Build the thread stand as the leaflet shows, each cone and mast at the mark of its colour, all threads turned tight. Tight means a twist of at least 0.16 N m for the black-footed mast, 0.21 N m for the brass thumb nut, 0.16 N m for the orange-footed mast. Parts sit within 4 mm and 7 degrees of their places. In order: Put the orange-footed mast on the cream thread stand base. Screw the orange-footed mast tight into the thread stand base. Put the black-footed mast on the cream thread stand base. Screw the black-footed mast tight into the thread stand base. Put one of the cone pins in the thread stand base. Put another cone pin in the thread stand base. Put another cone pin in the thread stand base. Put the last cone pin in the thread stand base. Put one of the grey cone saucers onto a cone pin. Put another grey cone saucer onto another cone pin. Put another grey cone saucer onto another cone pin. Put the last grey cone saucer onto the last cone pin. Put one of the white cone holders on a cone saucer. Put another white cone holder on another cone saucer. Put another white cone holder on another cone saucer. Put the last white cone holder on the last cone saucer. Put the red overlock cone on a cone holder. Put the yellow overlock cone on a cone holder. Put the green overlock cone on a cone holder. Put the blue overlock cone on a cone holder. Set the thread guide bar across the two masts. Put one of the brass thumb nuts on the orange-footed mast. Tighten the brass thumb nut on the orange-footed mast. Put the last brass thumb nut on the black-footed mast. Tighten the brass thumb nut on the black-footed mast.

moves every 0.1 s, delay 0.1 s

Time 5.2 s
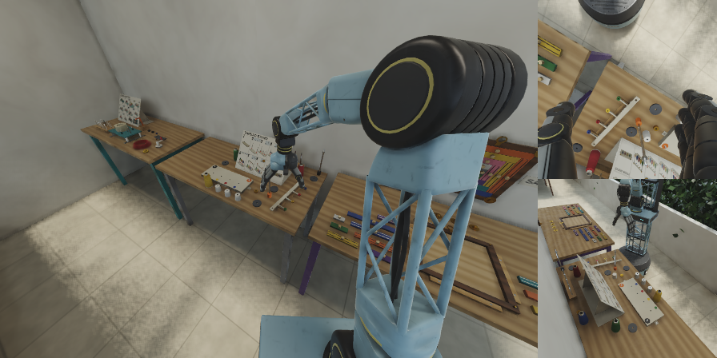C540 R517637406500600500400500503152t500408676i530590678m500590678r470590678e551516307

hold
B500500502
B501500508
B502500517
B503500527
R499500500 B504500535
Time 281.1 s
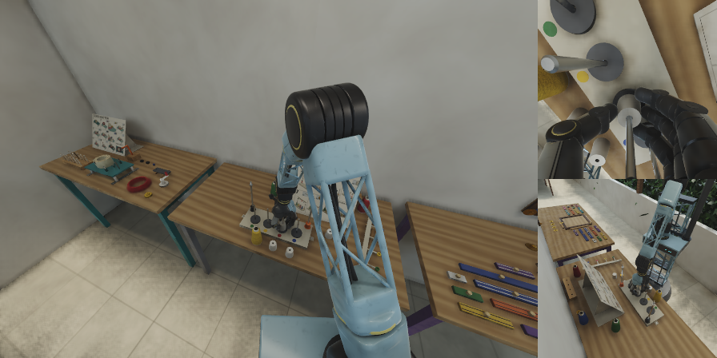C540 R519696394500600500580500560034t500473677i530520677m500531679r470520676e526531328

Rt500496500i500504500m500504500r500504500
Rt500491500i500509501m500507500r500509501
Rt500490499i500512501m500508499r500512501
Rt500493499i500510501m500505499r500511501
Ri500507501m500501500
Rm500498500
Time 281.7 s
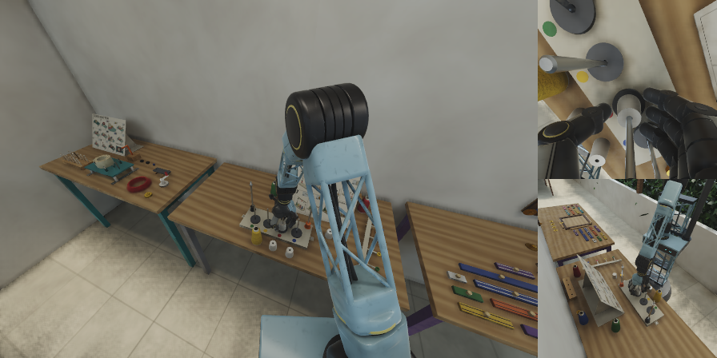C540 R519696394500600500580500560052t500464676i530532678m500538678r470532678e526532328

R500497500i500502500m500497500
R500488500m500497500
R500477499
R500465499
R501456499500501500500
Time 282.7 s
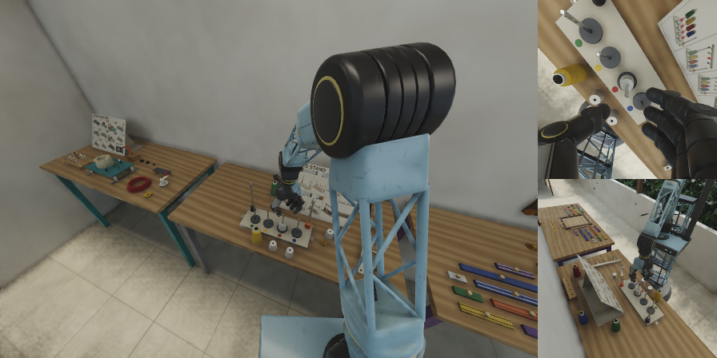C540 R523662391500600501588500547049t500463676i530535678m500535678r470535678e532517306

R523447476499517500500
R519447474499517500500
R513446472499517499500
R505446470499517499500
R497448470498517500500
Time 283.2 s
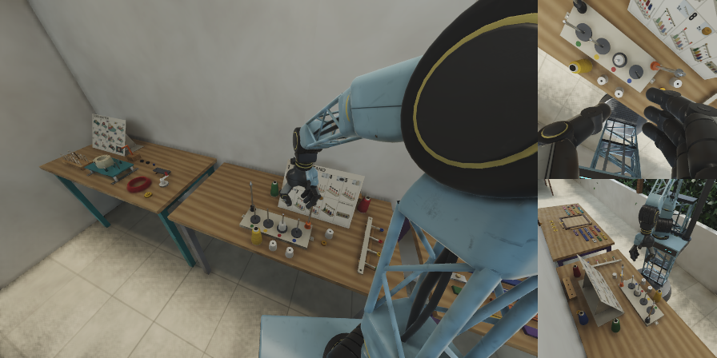C540 R532630376499600501599500514050t500463676i530535678m500536678r470536678e549506273

R492455471498517500500
R490467474499516499500
R490485478499516499500
R493504483498517500500
R495527490498517501500
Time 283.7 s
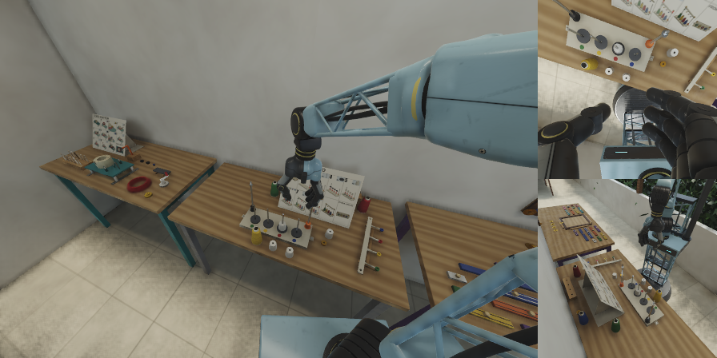C540 R528615364500600501599500486050t500463676i530535678m500536678r470536678e557505259

R497546495499517500500
R498557498500517500500
R499561499500517500500
R500562499500517500500
R500562500501516500500
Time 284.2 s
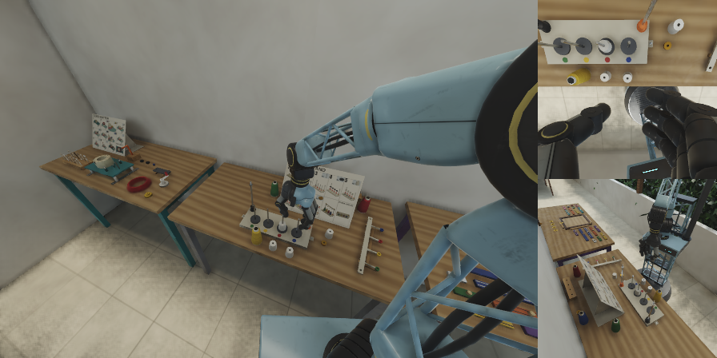C540 R527643361500600499589500455050t500463676i530535678m500536678r470536678e551506268

R500562500501516500500
R500562500501516500500
R499562501501516500500
R499559500501516500500e470519549
R500552500501514501500e475520544
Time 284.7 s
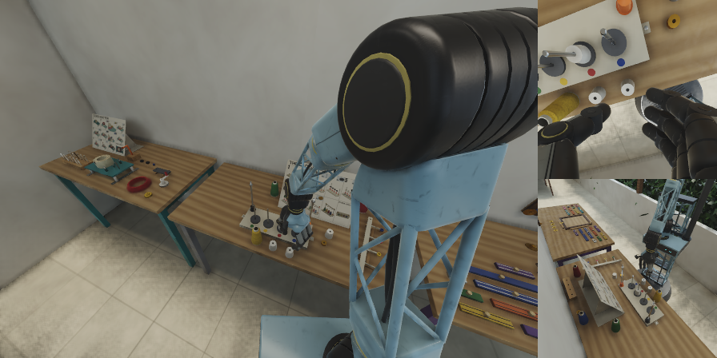C540 R527676361500600499572499430050t500463676i530535678m500536678r470536678e537511292

R500541500501511501500e483518536
R501528500501507500500e491513524
R500516500501504500500
hold
R500501500
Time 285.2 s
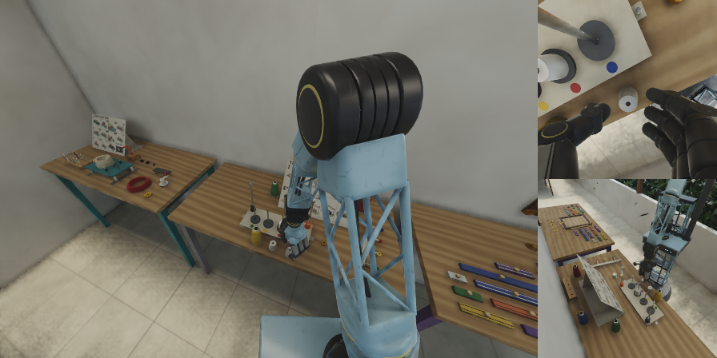C540 R527693361500600500560500420050t500463676i530535678m500536678r470536678e528520310

hold
hold
hold
R500506499
R501513499
R501520499
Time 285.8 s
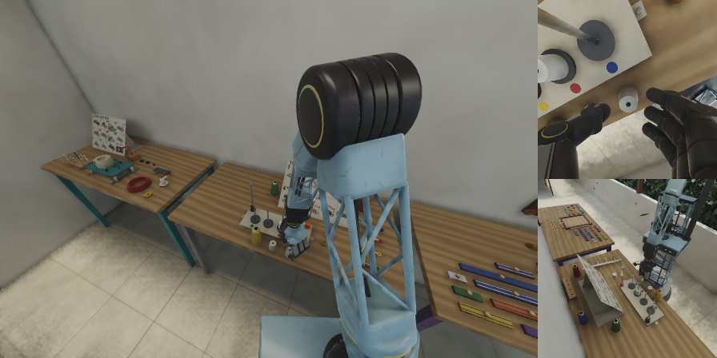C540 R527694361500600500560500420050t500463676i530535678m500536678r470536678e528520311

R501522499
R500517500
R500511500
R500505500
hold
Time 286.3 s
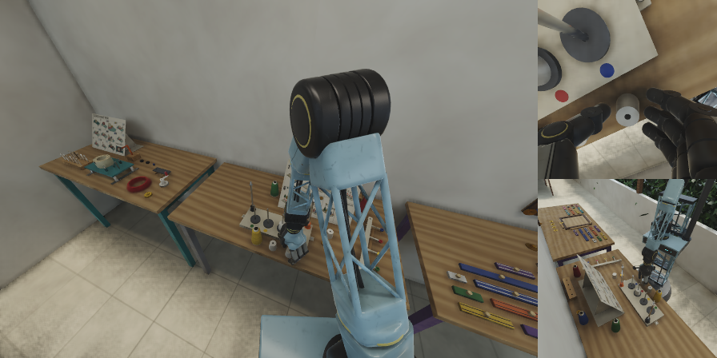C540 R527703361500600500560500420050t500463676i530535678m500536678r470536678e527526320

hold
Rt500502500i500498500m500498500r500499500
Rt500505500i500495500m500494500r500495500
Rt500509500i500492500m500491500r500492500
Rt500511500i500490500m500489500r500490500
Rt500505500i500495500m500495500r500490500
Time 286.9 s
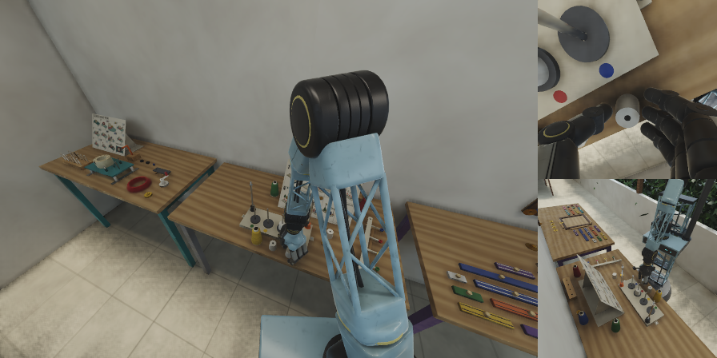C540 R527704361500600500560500420041t500467676i530531678m500531678r470532678e527526320

Ri500495500m500499500r500496500
Rt500499499i500496500r500496500
Rt500504499i500499500m500497499r500501500
Rt500507498i500499499m500495498r500500499
Rt500509498i500498499m500494498r500499499
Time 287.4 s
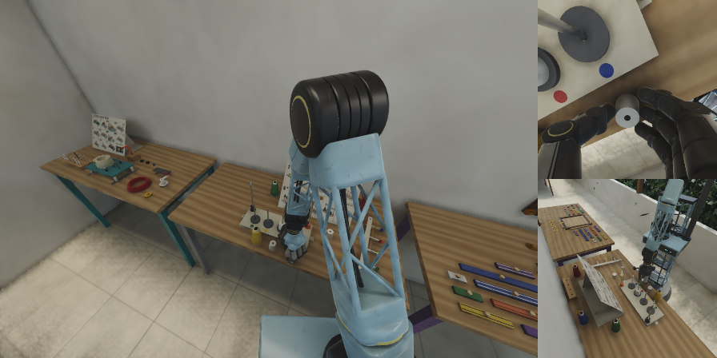C540 R527704361500600500560500420033t500471676i530523678m500527679r470523678e527526320

Ri500498499
Rm500493498
Rm500492498r500499500
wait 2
R500491500500502500500t500512496i500496499m500488497r500496499
R500480500500505500500t500521491i500491497m500483495r500491497
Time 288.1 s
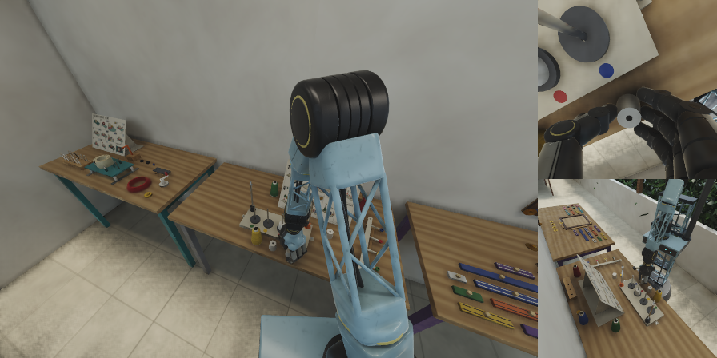C540 R527704361500600500560500420031t500474675i530522677m500528678r470522677e527526320

R500465500500511500500t500525490i500490497m500480494r500490497
R501453504500517500500i500492498m500478494r500492498
R501446512499522500500t500519493m500474492
R503447521499526500500t500514495m500476493
R504455534499527499500t500510497i500502501m500478494r500502501
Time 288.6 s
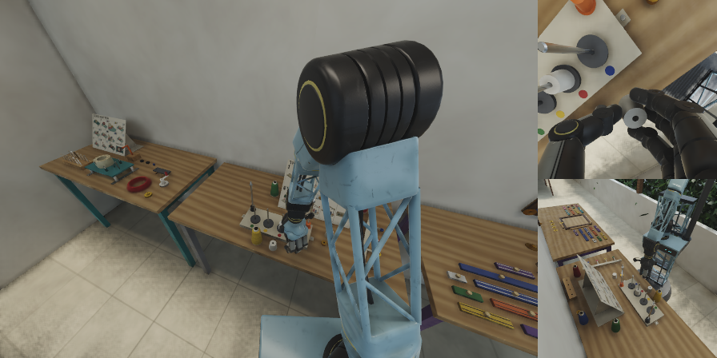C540 R527684363499600500539501408029t500481673i530511674m500534680r470511674e527516301

R505464542499526499500t500506499i500504502m500480495r500504502
R505476543499522499500t500504499i500506502m500482495r500505502e483507509
R505486538500517500500t500502500i500505502m500483496r500505502e471512513
R502493527500511500500t500501499i500505501m500486496r500505501e472512512
R501496517500506499500t500501499i500504501m500487497r500505501e482508508
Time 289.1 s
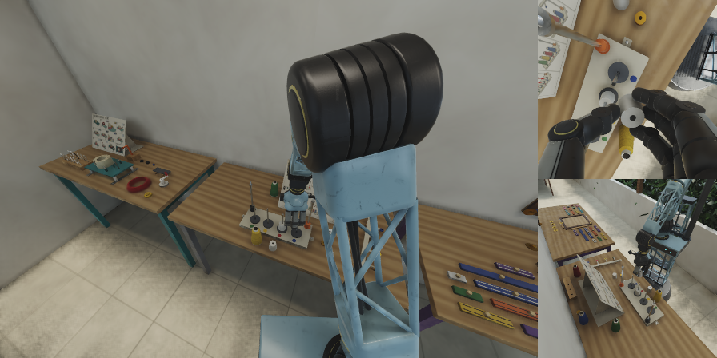C540 R530666384499600500495500400030t500477676i530516676m500530680r470516676e519518301

R502498508501503500500t500502499m500489497e492504503
R501500502501501500500t500505499m500487497r500501501e498501500
Rt500511497i500498500m500486496r500498500
R500500500t500515495i500496499m500484495r500495499
R501500500
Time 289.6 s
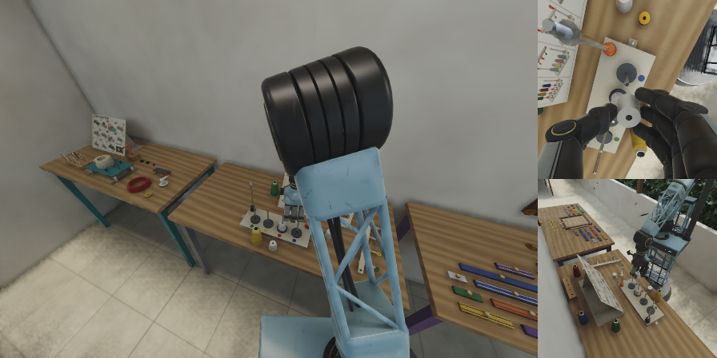C540 R530666387500600500491500400031t500474676i530519677m500528679r470520677e517519301

R506500500t500512496i500498499m500486496r500498499
R512501500t500509497i500501500m500486496r500501500e497502503
R517501501t500507498m500487497e493504504
R516502500t500506498i500502501r500502501e492505504
R513501500e493504503
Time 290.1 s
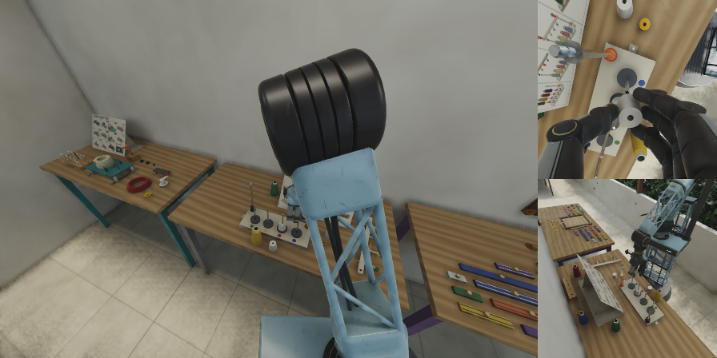C540 R536666387500600500491500400030t500476676i530517676m500529679r470517676e515521303

R509500500e494503502
R504503500i500501500r500501500e495503503
R501506500t500506498
R500507500
R500506500m500486496
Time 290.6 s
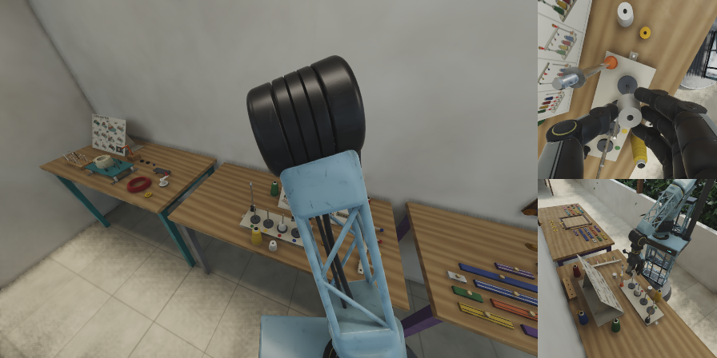C540 R539668387500600500491500400031t500475676i530518677m500529679r470518677e513522304

Rt500508498m500485496
R500501500t500509498i500499500r500499500
hold
hold
R500507500t500508498m500488496
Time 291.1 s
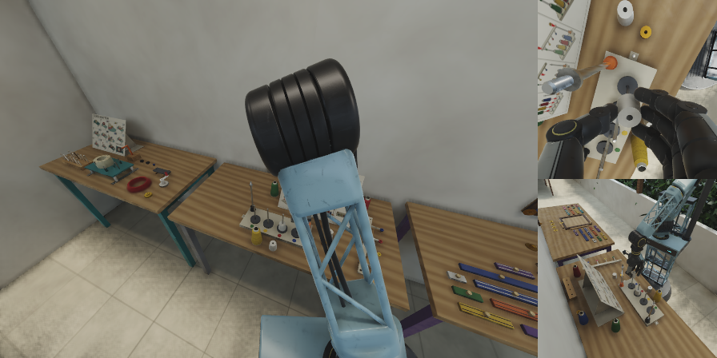C540 R539669387500600500491500400030t500475676i530517677m500528679r470518677e512523305

R500516500t500506498i500501500r500501500
R500527501t500505499i500502501m500489497r500502501
R501534501t500504499
R501538500m500490497
R500537500i500501500r500501500
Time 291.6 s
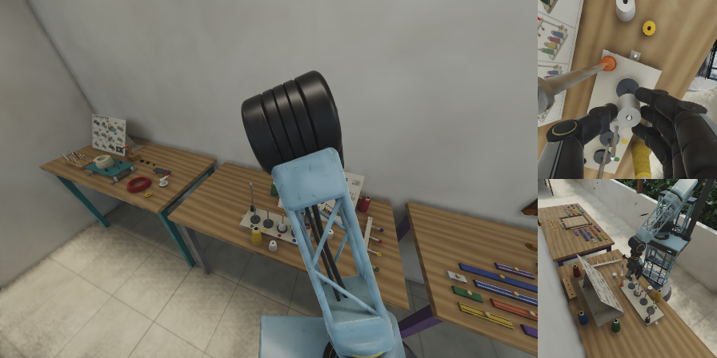C540 R539682388500600500491500400031t500474677i530519677m500528679r470519677e509529316

R500530500i500501500m500491498r500501500
R500522500
R500515499
R500510500m500490497
R500504500t500505498
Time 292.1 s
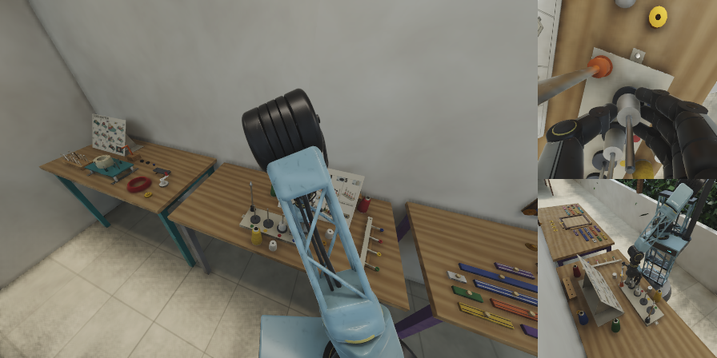C540 R539695388500600500491500400031t500474677i530520677m500528679r470520678e508535323

hold
Rt500506498
Rt500508497i500499499m500489497r500499499
Rt500507498m500491498
Rt500502499i500499500m500497499r500499500
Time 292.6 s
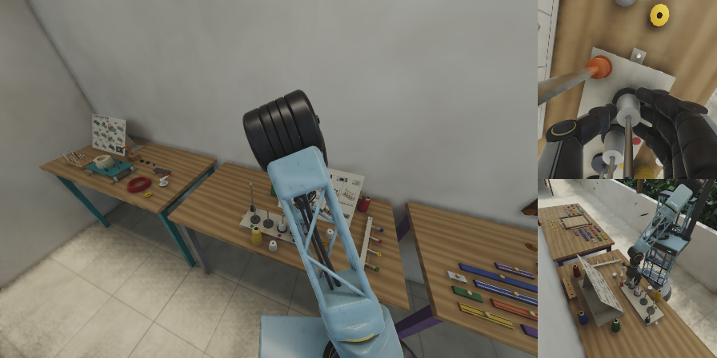C540 R539696388500600500491500400031t500474676i530519677m500528679r470520677e508535324

Rt500499500i500501501m500501500r500501501
Rt500499500i500502501r500502501
Rt500499500i500502500m500501500r500502500
Rt500498500i500503500r500503500
Rt500496500i500504500m500503500r500504500
Rt500493499i500509500m500506499r500509500
Rt500492499i500512500m500508499r500511500
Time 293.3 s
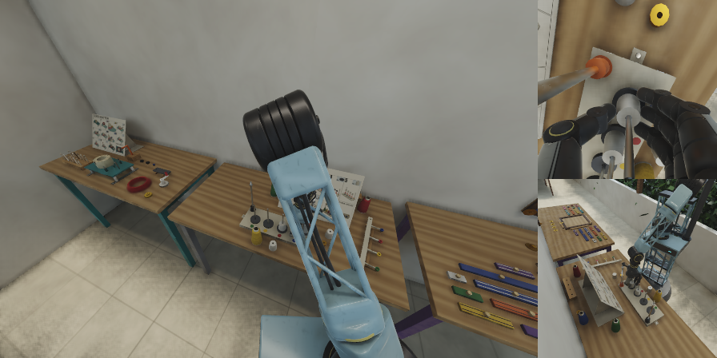C540 R539696388500600500491500400038t500470676i530523677m500531679r470523678e508535324

Rm500505499r500510500
Rm500501499
Rm500498500
R500499500
R500491500
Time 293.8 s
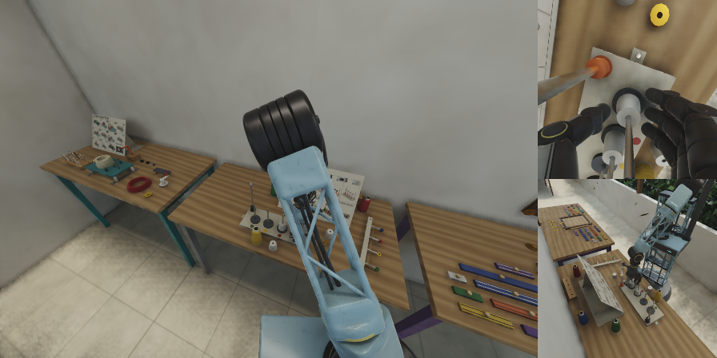C540 R539696388500600500491500400049t500463675i530534678m500536678r470534678e508535324

R501481500
R501469499
R500461500
R499457499500497500500
R497458498499494500500t500499500i500501500m500501500r500501500
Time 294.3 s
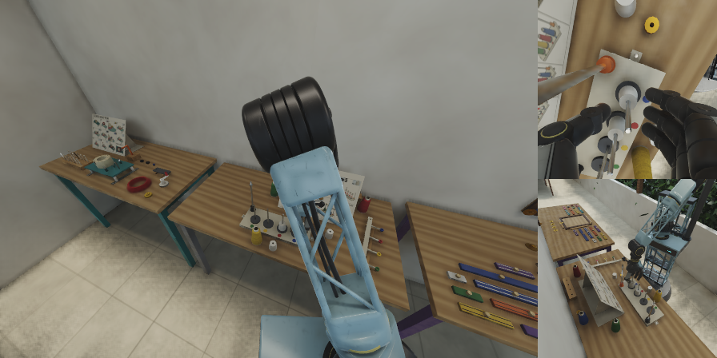C540 R539682387500600500492500400048t500463675i530534678m500535678r470534678e510529315

R489465494499491500500
R478475489500488500500
R465488481500486499500
R456499476500485499500
R452510475499484500500
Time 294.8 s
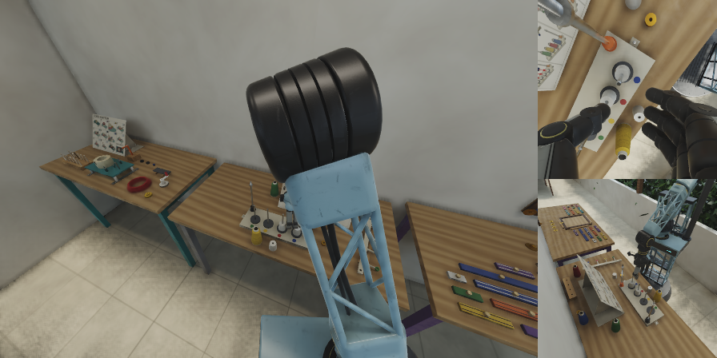C540 R527668381500600501513501401050t500462675i530535678m500535678r470535678e513520299

R454518475499483500500
R464529481500483500500
R475539486500483501500
R486542493500485501500
R495538497500489501500
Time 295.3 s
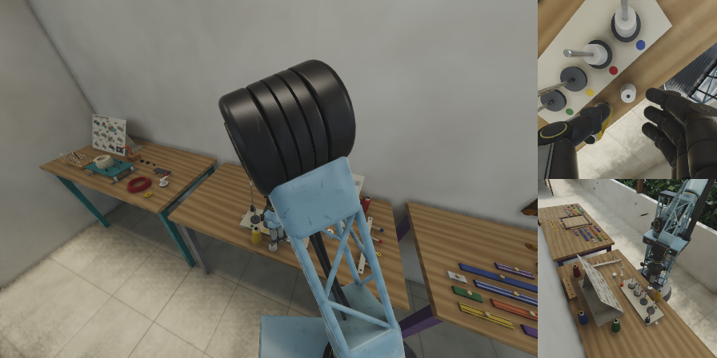C540 R508683371500600500543500410050t500462675i530535678m500536678r470535678e506522297

R500527499500493501500
R501516500500496501500
R501507500
hold
hold
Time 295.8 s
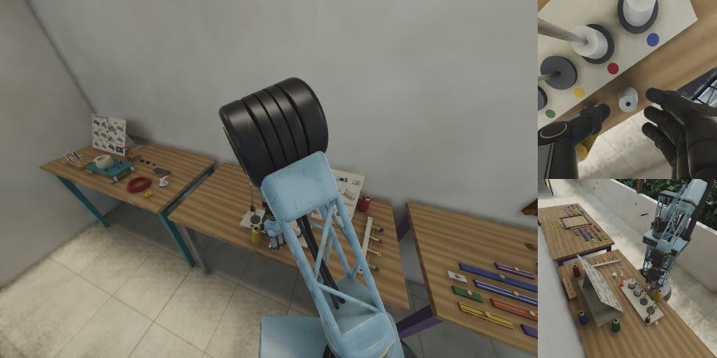C540 R507693370500600500551500414050t500462675i530535678m500536678r470535678e503527307

hold
R500506499
R501513499
R501519499
R501521500
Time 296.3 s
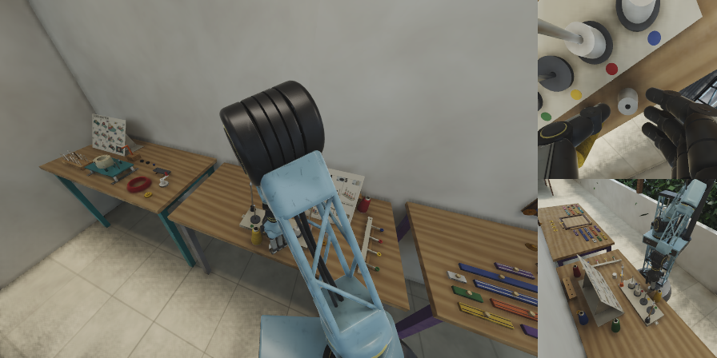C540 R507697370500600500551500414050t500462675i530535678m500536678r470535678e503529309

R500517500
R501511500
R500505500
hold
R500500500
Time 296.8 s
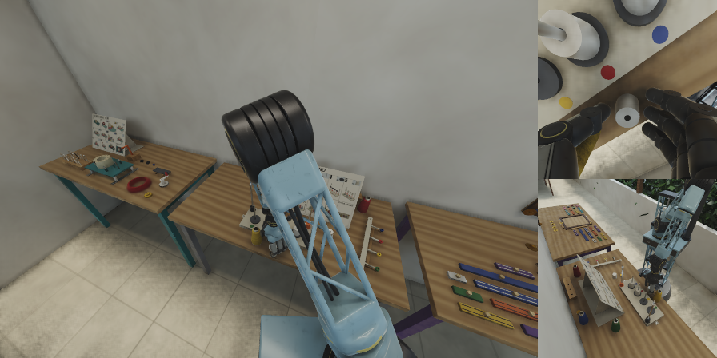C540 R507704370500600500551500414050t500462675i530535678m500536678r470535678e501533315

Rt500501500i500499500m500498500r500499500
Rt500504500i500496500m500495500r500496500
Rt500508500i500492500m500491500r500492500
Rt500511500i500490500m500489500r500490500
Rt500511500i500490500m500495500r500490500
Rt500504501i500496501m500495500r500496501
Rt500498500i500497500m500500499r500496500
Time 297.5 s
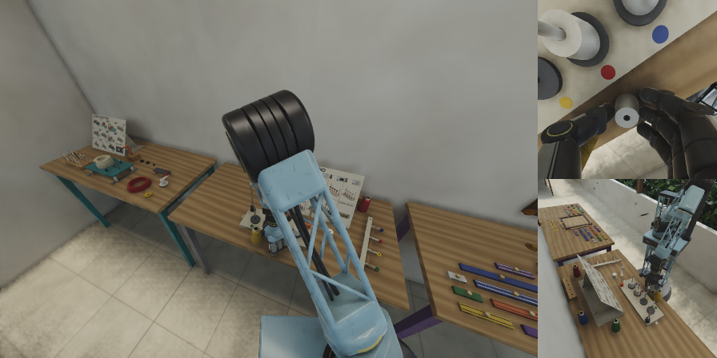C540 R507704370500600500551500414032t500472676i530524678m500527679r470524678e502533315

Rt500502499i500501500m500496499r500501500
Rt500506498i500499499m500495498r500499499
Rt500509498i500499499m500494499r500499499
hold
Ri500498500m500493499r500498500
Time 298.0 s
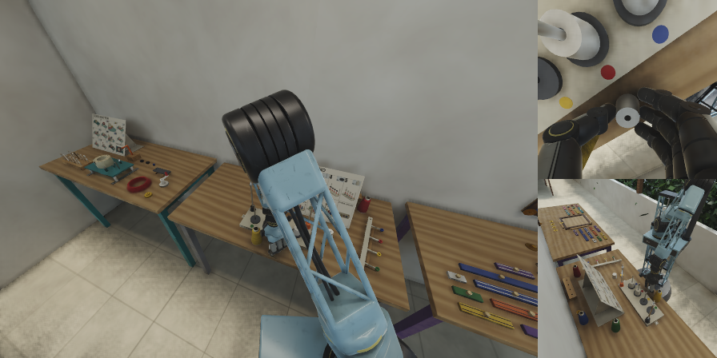C540 R507704370500600500551500414031t500472676i530523677m500527678r470523677e502533315

Rm500491498
hold
Ri500499500r500499500
R500498500t500509497i500498499m500489497r500498499
R500491500t500516494i500494498m500485496r500494498
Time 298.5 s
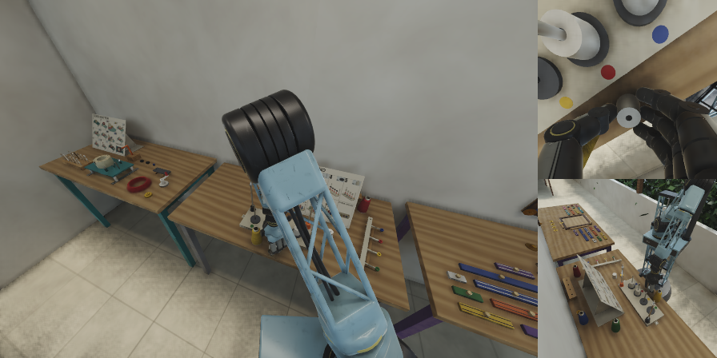C540 R507704370500600500551500414031t500474676i530521677m500528679r470521677e502533315

R501480500t500522491i500491497m500482494r500491497
R501463500m500481494
R500450500500499500500t500518493m500478493
R498451502500496500500t500514495
R497459505500491499500t500511497i500501501m500480495r500501501
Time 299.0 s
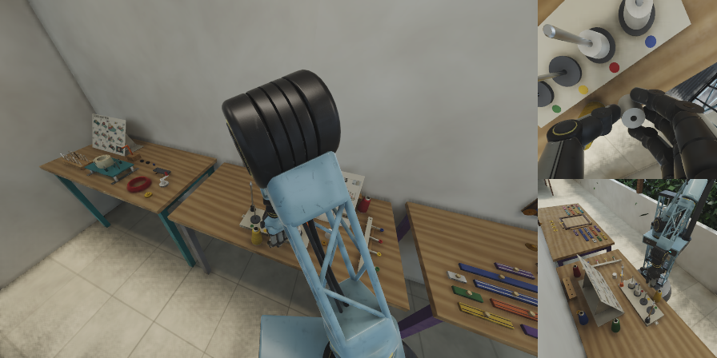C540 R507684371499600501553501416029t500479674i530512674m500532680r470512674e507522300

R495469509500483499500t500510497i500502501m500481495
R494475510500475499500t500509497r500502501
R493480513500471500500t500507498i500503501m500483496r500503501
R491482516500471500500t500505499i500503501m500484496r500504501
R490484518500471500500t500504499i500503501
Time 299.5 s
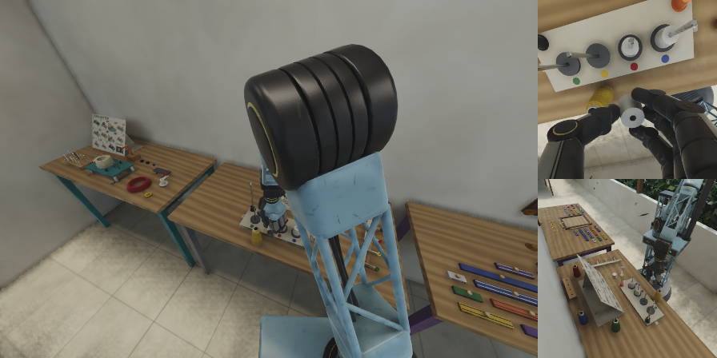C540 R504671376500600501582501442030t500478675i530514675m500531680r470515676e513518295

R489486520500471500500t500504499i500503501m500485496r500503501
R487489523500471500500t500504499m500486497
R486491525500471500500m500486496
R485492526500471500500m500486496
R485492527500471500500i500501500m500487496r500501500
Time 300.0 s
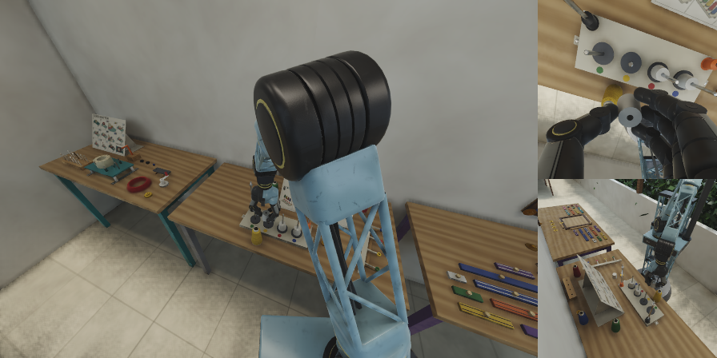C540 R497665388500600500600500494031t500475676i530518676m500529679r470518677e515520300

R485493527500471500500t500505498
R485494526500472501500
R488499522501472501500t500507497m500487496
R491506516501474501500t500510497i500499500m500486496r500499500
R494509509500480500500t500512496i500497499m500485496r500497499
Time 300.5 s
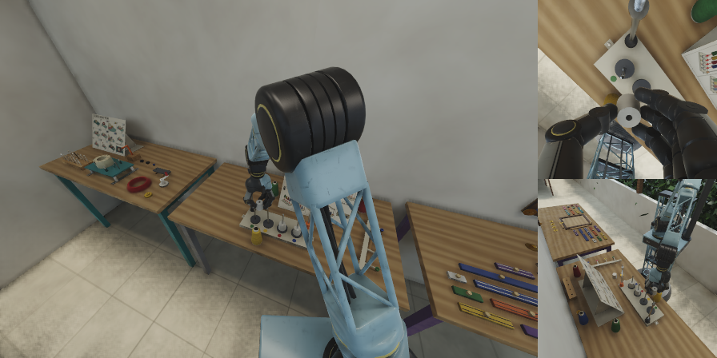C540 R489663402500600500587500550030t500474676i530518677m500528679r470519677e514525312

R498509504500487500500t500514495m500484495r500496499
R500505500501494501500
Rt500512496r500499500
R500499500500500500500t500510497
R500500501
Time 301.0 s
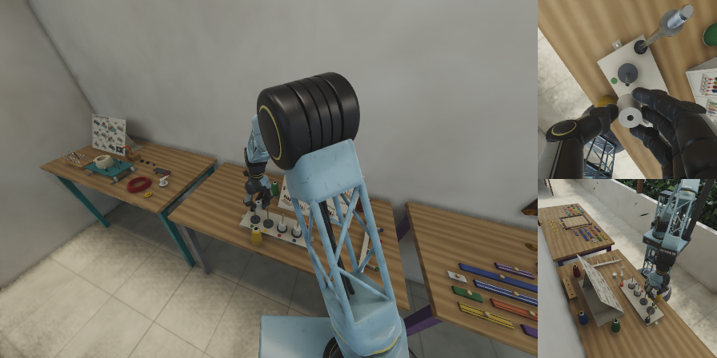C540 R488666402500600500580500560030t500476675i530516676m500529679r470515676e515526314

Rr500501500
R500500500t500509497
R497500504i500501500
R492501508i500501501m500484496
R489502511
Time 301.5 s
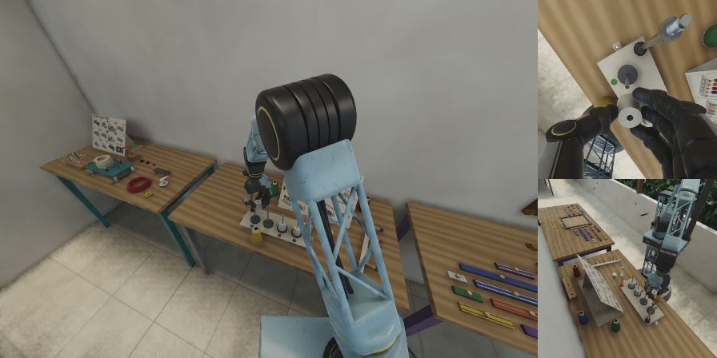C540 R487666404500600500580500560030t500475675i530516676m500529679r470516676e514527315

R488502512
R491501510
R495501506
R498503502
R499505501t500508498m500485496
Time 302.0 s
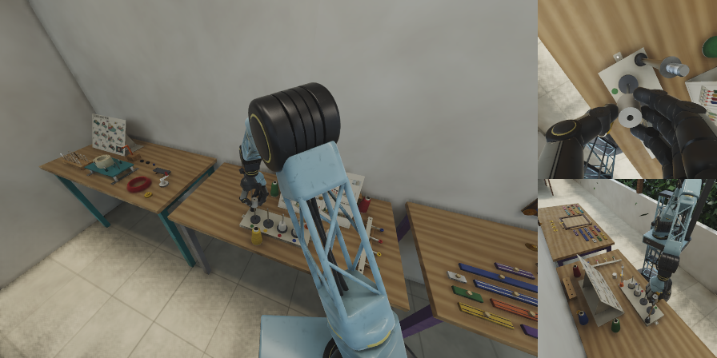C540 R483667408500600500580500560030t500475675i530517677m500529679r470516676e511530318

R500506500
R500506500r500501501
Rt500508498
R500501500t500507498i500501500m500487496
Rr500501500
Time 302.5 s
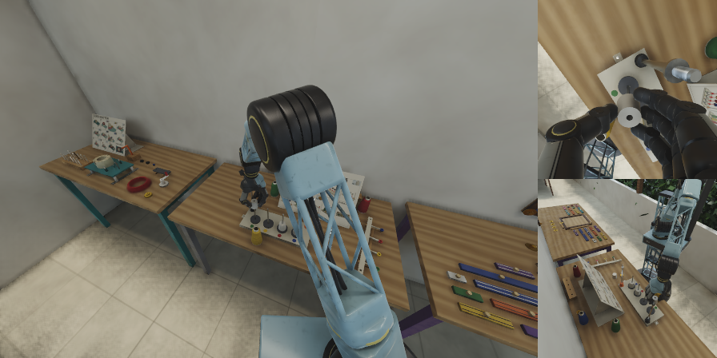C540 R483670409500600500580500560030t500475676i530517677m500528679r470517677e510531319

Rt500506498m500488497
R501501500i500501500r500501500
R501507500m500487496
R500516500t500507498m500486496
R499527500t500508498i500499500
R499535500r500499500
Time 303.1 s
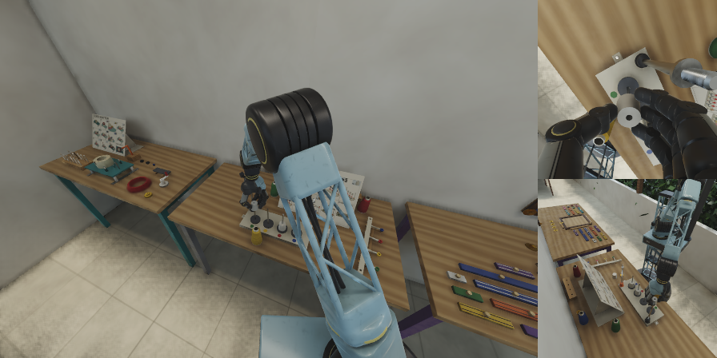C540 R483675409500600500580500560030t500474676i530518677m500528679r470518677e510533321

R500538500t500509498m500485496
R501536500
R501530499t500508498m500487497
R500523499t500507498i500501500m500488497r500501500
R500515500t500505498
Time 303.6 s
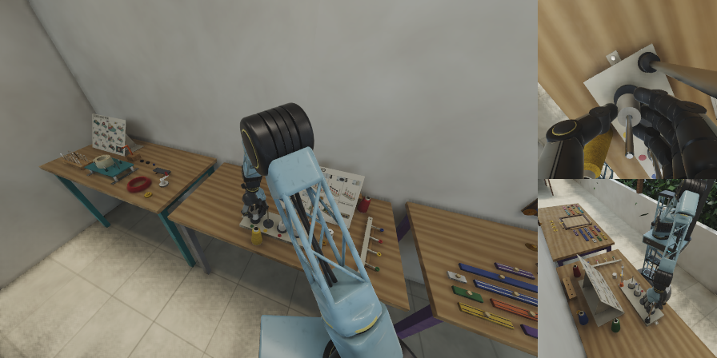C540 R483693408500600499580500560030t500474676i530517677m500528679r470517677e505541329

R500509500t500504499i500502501m500489497r500502501
R500504500m500490497
R500501500t500505498m500490497r500501500
Rt500506498m500490497
hold
Rt500505499m500492498
